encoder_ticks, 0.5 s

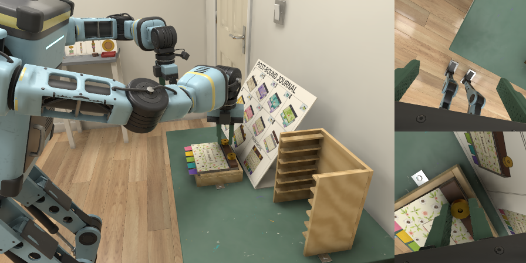R joints 89 -6 -65 43 55 -91 150, 596 3 71, -1 0 -100, 96 -29 -1, 25. L joints 102 51 -85 117 84 -90 -99, 434 225 161, 0 0 -100, 27 -96 0, 110. Torso joints 450. Base. Camera 390 -822 543, 12 88 -46, 99 -16 -3
3057,1981,1312,2536,2677,1014,3760,25,3204,2628,1081,3374,3000,1019,921,110,450,0,0,2048

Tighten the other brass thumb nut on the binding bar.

3056,1983,1313,2541,2676,1012,3773,37,3204,2628,1081,3373,3000,1019,921,110,450,0,0,2048
